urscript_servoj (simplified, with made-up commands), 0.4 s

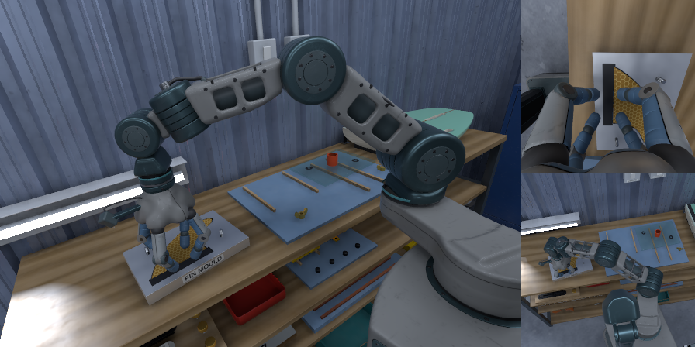R joints 25 -78 42 69 1 69 99, 502 316 64, 0 -1 -100, 69 -73 1, 46, tips 0 -33 157, 33 0 157, 0 33 158, -33 0 157. Torso joints 533. Base. Camera 27 457 445, 70 -56 -43, -66 -75 -10
servoj([0.4282, -1.3581, 0.7347, 1.2033, 0.0183, 1.2043, 1.7282])
rq_move(182)
set_thumb([0.000, -0.033, 0.157])
set_index([0.033, 0.000, 0.157])
set_middle([0.000, 0.033, 0.158])
set_ring([-0.033, 0.000, 0.157])
set_torso([0.533])
set_base([0.000, 0.000, 0.0000])

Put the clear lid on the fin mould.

servoj([0.7540, -1.6570, 0.3984, 1.5452, 0.1941, 0.9704, 1.6436])
set_thumb([0.000, -0.034, 0.157])
set_index([0.033, 0.000, 0.158])
set_middle([0.000, 0.032, 0.157])
set_base([0.000, 0.000, 0.0003])
